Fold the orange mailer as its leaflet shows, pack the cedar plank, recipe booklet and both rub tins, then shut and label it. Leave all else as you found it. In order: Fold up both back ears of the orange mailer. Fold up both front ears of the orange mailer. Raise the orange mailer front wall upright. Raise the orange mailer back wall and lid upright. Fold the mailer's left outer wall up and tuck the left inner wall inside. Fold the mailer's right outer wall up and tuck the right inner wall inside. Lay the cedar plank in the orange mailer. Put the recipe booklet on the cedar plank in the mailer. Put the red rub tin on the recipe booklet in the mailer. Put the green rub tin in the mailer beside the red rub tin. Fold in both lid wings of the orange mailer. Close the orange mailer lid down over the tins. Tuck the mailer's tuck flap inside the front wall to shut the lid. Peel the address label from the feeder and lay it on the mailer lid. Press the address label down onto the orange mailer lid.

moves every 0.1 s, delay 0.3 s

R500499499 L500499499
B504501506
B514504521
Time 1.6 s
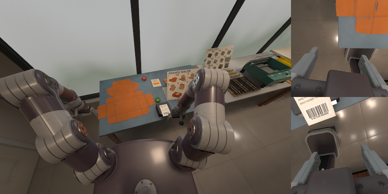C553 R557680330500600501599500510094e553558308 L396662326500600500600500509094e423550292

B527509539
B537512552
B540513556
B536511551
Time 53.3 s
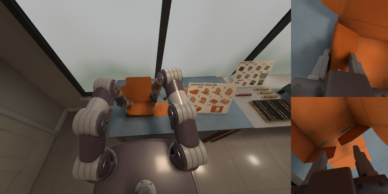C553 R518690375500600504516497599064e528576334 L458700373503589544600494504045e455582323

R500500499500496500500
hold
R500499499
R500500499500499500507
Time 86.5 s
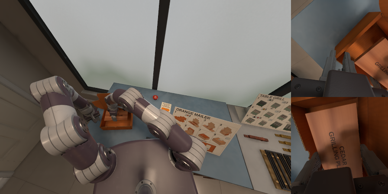C553 R435688341490599500495500600089e485587310 L403686328500600500584500555019e420565303

R503524498
R503535498
R501536499500501501500
R502538498
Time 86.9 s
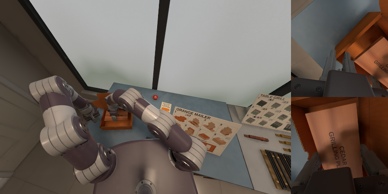C553 R436691341490600499495500600089e484590311 L403684328500600500584500555019e420564302

R501533499
R502525499
R501516499500500500510
R501507499
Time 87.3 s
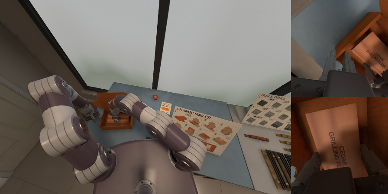C553 R436707341490599499495500600089e483602312 L403684328500600500584500555019e420563302

R501501499
hold
hold
hold
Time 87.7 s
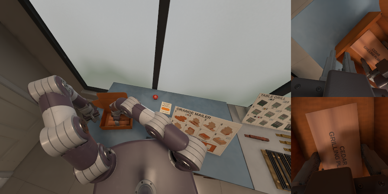C553 R436711341490599499495501600094e482606312 L403684328500600500584500555019e420564302

hold
hold
R502498499
hold
R502499500
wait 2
R501485499
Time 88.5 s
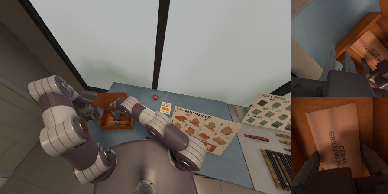C553 R436711341490599499495500600094e482606313 L403684328500600500584500555019e420564302

R501469499
R502454499
R508449498500502500495
R524457495500508500500
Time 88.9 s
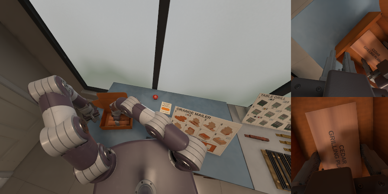C553 R436707341490599499495500600094e483601312 L403684328500600500584500555019e420564302

R542473490499515499490
R554485488499519498500
R559492487499521498485 L504499500
R560496487500521497500 L517499502501503501500
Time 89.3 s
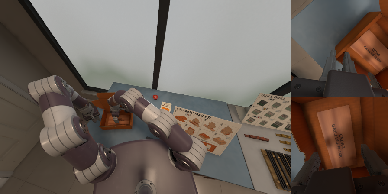C553 R443690340489599500503500600094e489582311 L403684328500600500584500555019e420564302

R560496486500521497495 L532500504502506501503
R560496486500522497500 L546501506503509501500
R559496487500522498495 L554501508503510501500
R560496487499521498500 L558501509504511501500
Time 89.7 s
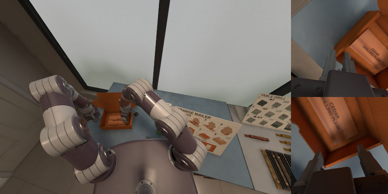C553 R466687336492600503532500595073e499570310 L407684329500600501585500552019e424563303

R560496489499521498494 L558501509504511501500
R558498497499523498500 L557501508504510500500
R555500509498524499495 L557501509504511499500
R547502527498524499500 L557501509504511498503
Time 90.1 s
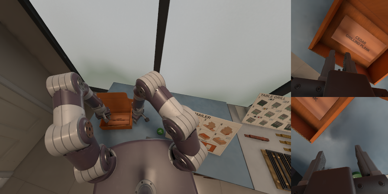C553 R490686332495600504559499581062e509563311 L428685333498600505592500540022e439562307

R539504541498523499495 L558502509504511498500
R533505548499522499500 L559502509504511498500
R531505550499522499495 L559501509503511498500
R530505551499522500500 L560500509503511498500
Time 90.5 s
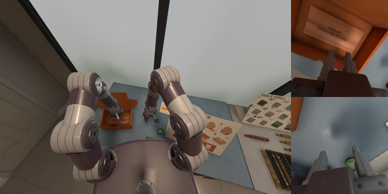C553 R510686339497600503582500557052e522564320 L451686337500599511597498525025e453562309

R530505551499521500495 L559501509503511498500
R531505550500521500500 L558503512503511498503
R534507547500522499495 L556505517503511497500
R541510534500521499500 L551509524503511498500
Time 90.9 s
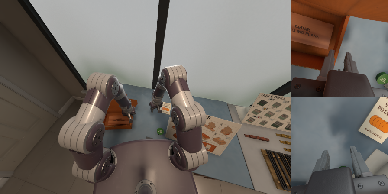C553 R522688360497600501595502530042e532571329 L474687341503599515599495510025e468565308

R548513519500519499497 L546512531503510498500
R553515502500517499500 L542513536503509499500
R554516490500514499497 L540514538504508500500
R554517484500513499500 L539515539504508501500
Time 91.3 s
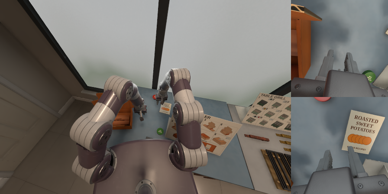C553 R536692377498600500600502501035e542580336 L496690350507598517600494494028e479573311

R552516483500512498500 L538515539505507502503
R545514485499511498500 L537515540505507502500
R535511488499508499500 L536514539506507502500
R520506493500505499500 L531512534505506501500
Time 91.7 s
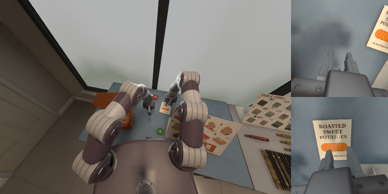C553 R558699374498600500598502481032e556584336 L512696366508598520598496482029e487587317

R507502496 L524509526503505500500
R500499498 L513505515502503500500
hold
R499498499500500500500
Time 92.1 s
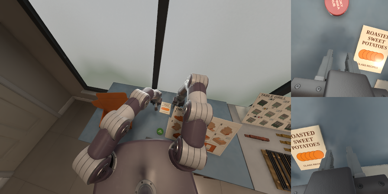C553 R570703370499600500596501471032e562586335 L525702381507597525596500474031e492605320

hold
hold
hold
hold
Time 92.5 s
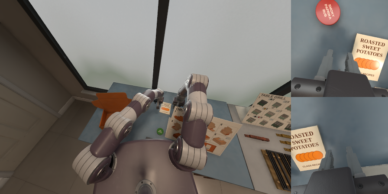C553 R571702370500600500596500471032e563586335 L528703384507596526596501472031e493608320

R498499499 L498498499
L497498498
R498499499
hold
hold
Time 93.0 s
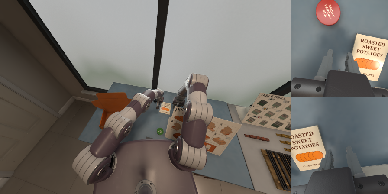C553 R570703370500600500596500471032e562586335 L528703384507596526596500472031e493607320

hold
R496511499 L501512499
R493522499 L504523498500501500500
R493524500 L504525498
R494517501 L505518498
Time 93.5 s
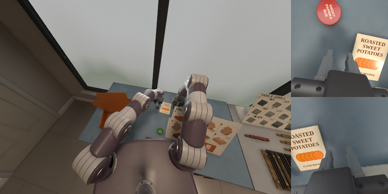C553 R570703371500600500596500471032e562588336 L528703384507596526596500472031e493609320

R493508501 L506509497
R491502501 L507502496
L504499496
R496499500
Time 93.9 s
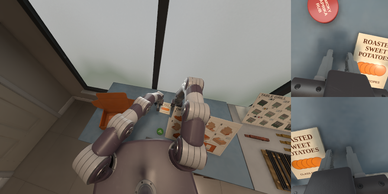C553 R568712371500600499596500471032e561594338 L530713383507596526596501471031e494619319

hold
hold
hold
R498494500 L502494498
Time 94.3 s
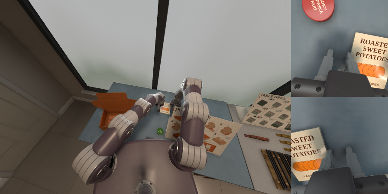C553 R566712371500600500596500471030e560595338 L531713383507596526596501471030e495619319

R498488500 L502488498
R498479500 L501479498
R498474499 L500474498
R499472500 L500472498
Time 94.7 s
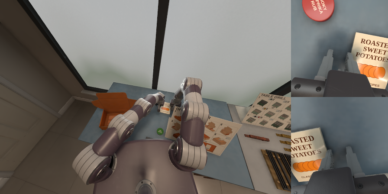C553 R566710371500600500596500471031e560593338 L531711383507596526596501471030e495617319

R499476500 L500476498
R499485500 L500485498
hold
hold
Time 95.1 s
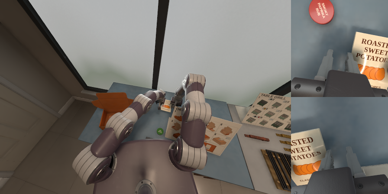C553 R566701371500600500596500471031e559585335 L532702383507596527596501471030e495607319

L499499499500500499500
hold
hold
L500498498
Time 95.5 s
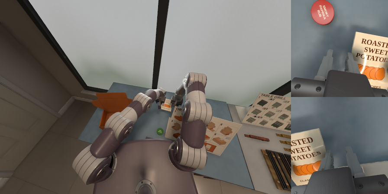C553 R566700371500600500596500471031e559584335 L531701383507596526596501471030e495606319

R497497500 L498497499
R486492507500497500500 L486492502500497500500
R473485515500494500500 L472486506500494500500
R461479521501491500500 L459480508500491499500
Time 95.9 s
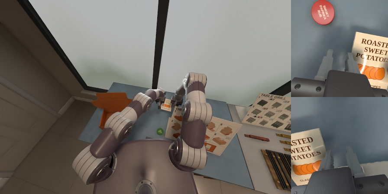C553 R566699371500600500596500471031e559584335 L531700383508596526596500471030e495606319

R456476520501490500500 L452476506500489499500
R457471509500488500500 L453471493500487500500
R461469494500487500500 L458468477500487501500
R469467479500487501500 L466466461500487501500
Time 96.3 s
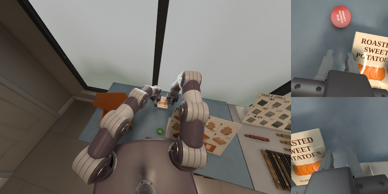C553 R552692378500600500598500483031e549581335 L517694386505596527598500483030e487595321

R476468468500488501500 L474468451500487500500
R478472461500488501500 L478472446499487500500
R477477458500489501500 L478477444499489500500
R476486456499492501500 L476486444499491501500
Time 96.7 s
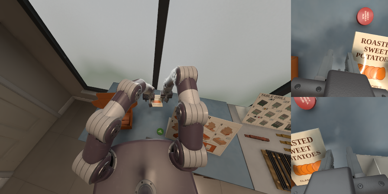C553 R539680372501600500600499501031e541568329 L503681372500596529600500501030e481574313

R475493453499494501500 L475494444499493501500
R473499451499495500500e483485483 L474500445499495500500
R471502452499497500500e480489486 L471503448500496500500
R463504459e475494489 L463505457500498500500
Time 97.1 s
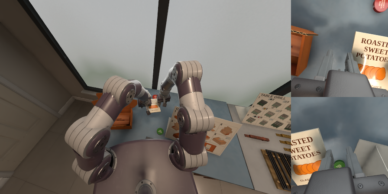C553 R530673354500600501599500514031e536557319 L494675350496596528599500514030e477562299

R456505467500501501500 L455506467500501500500
R449505477500503501500 L448505480499503500500
R446505483499504501500 L445505488499504500500
R445505487499505501500 L444505492499504500500
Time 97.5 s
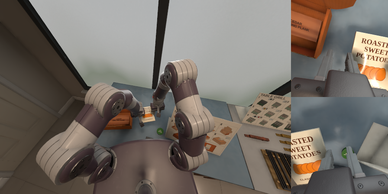C553 R515675338501600501599499516031e525554313 L480676333495596528599500516030e467559288

R445505489500505501500 L443505494500504501500
R445505495500504501500 L443504499500504501500
R446505503500503501500 L445504506500503501500
R446505513500503501500 L446505514500502501500
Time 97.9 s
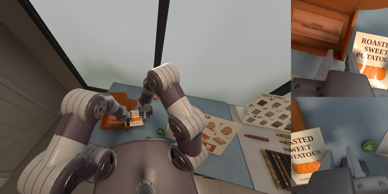C553 R493677331501600500600499510031e511558309 L457678329498596527600499510030e455560284

R448506520 L448506521500501501500
R450507524 L449506524500501501500
R453508524 L452507524
R465516518501501502500 L463515518
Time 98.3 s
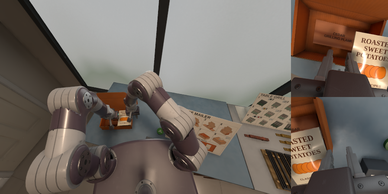C553 R471680335501600500600499506031e499566309 L435681334499596528600500506030e442561292

R477524511 L477524511
R490531505 L490530504
R497534501 L498533501
R501535499 L501535499
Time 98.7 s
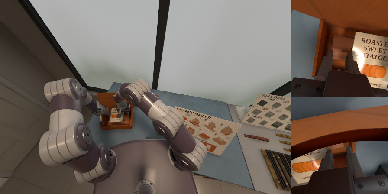C553 R456687342501600499600499505031e492579312 L420688342499596527600500506030e431567302

R501535499 L502534499
R501527499 L501527498
R501518499 L501518498
R501512499 L501513498500500500500
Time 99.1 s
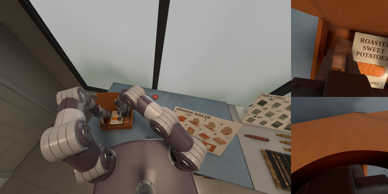C553 R454701343500600500600500505031e488591315 L418702343498596528600500506030e430582303

R502511499500500500488 L502511498500500500490
R503505499 L500505499
R504499499 L498499499
L498497499
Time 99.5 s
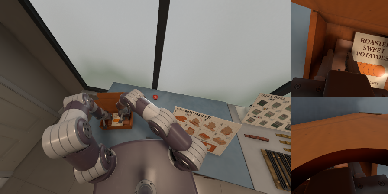C553 R455708343500600500600500505020e487597316 L418709342498596527600500506020e430588304

hold
hold
hold
hold
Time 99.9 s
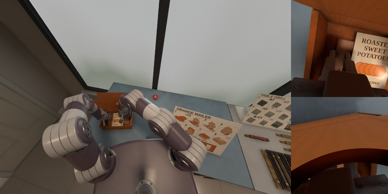C553 R455708343500600500600500505019e487597316 L417709342498596528600500506021e429588303

hold
hold
hold
R502499499 L503499499
R503499499
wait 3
R501485500 L501488499499500502500
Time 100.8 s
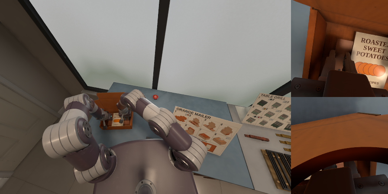C553 R456708343500600500600500505019e488596316 L418709342498596528600500506021e430589303

R501469500 L501475499499499504500
R502454500 L502463499
R507450499501500500508 L502458499500500500500
R523459500 L501462499500501498500
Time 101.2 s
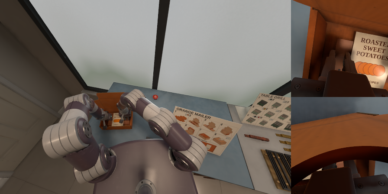C553 R456705343500600500600500505019e489591315 L418706342497596527600502506021e431584302

R541475501502499500507 L501471499501501497500
R554489501503498501500 L501484500
R558496500503498501507 L501494499500500499500
R559500500502499502500
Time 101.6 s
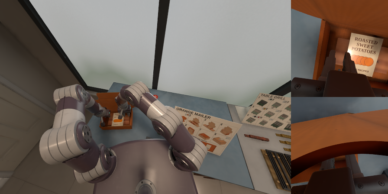C553 R462688344500600501600500506035e496575314 L418691342497596527600502506021e431569303

R558501501502499502508 L501499499
R557502506503499501500
R555504513504499501507
R545507527504499500500
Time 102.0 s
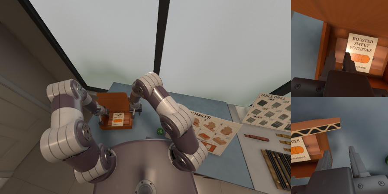C553 R485686345496600505600503508050e509568317 L418689342498596528600500505021e430568303

R536509540504499500507
R527510550504499499500
R522511553505499499506
R520511554505499498500
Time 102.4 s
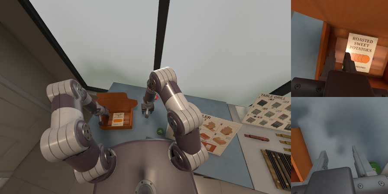C553 R505689353495599510599504510064e521569324 L418689342498596528600500505021e429568303

R520511554505499498506
R520511555505499499500
R520512555505499499506
R519512555504499499500
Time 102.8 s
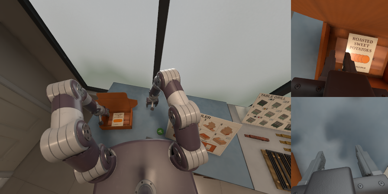C553 R513693375496599516599502511076e527579333 L418689342498596528600500505021e430568303

R519511553504500499504
R516509546504500499500
R513506535504500500500
R508503520
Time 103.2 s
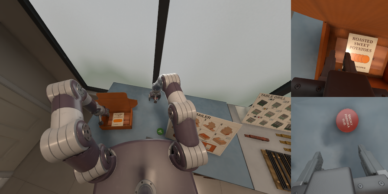C553 R520698398497598520599501513086e532594340 L418689342498596528600500505021e430568303

hold
hold
hold
hold
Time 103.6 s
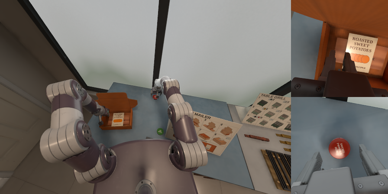C553 R525700410496597523599500513086e535602342 L418689342498596528600500505021e429568302

hold
R499500500
hold
hold
hold
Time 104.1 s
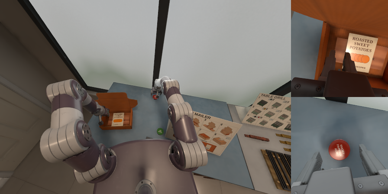C553 R525700410497597524599500513086e535603342 L418689342498596528600500505021e430568303

R500510498500499500500
R499522498500499500493
R499526498500499500500
R499520499501499500484
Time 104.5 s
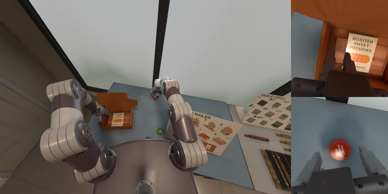C553 R524701410497597524599500513086e535604342 L418689342498596528600500505021e430568303

R500511499
R500504499
hold
hold
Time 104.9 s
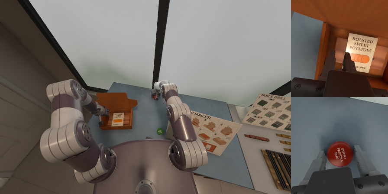C553 R524711410496597524599500515062e534612343 L418689342498596527600500505021e430568302

R500499499500500500483
hold
hold
hold
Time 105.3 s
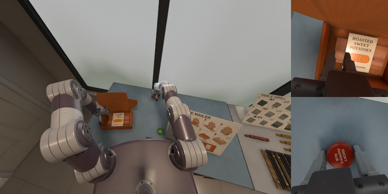C553 R524711410496597524599500515057e534613343 L418689342498596528600500505021e430568303

R501498498
R501491498
R501483499
R500480500
R500483499
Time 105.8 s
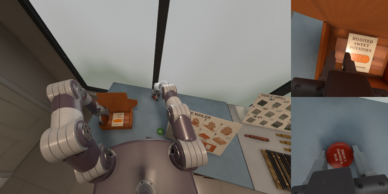C553 R524711410496597524599500515057e534611343 L418689342498596528600500505021e430568303

R500489499
hold
hold
hold
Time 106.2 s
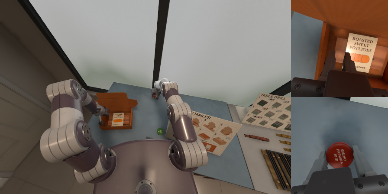C553 R524704410496597524599500515057e534605342 L418689342498596528600500505021e430568303

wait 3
L501500498
L501500498500500499500
L501499499
L501499499
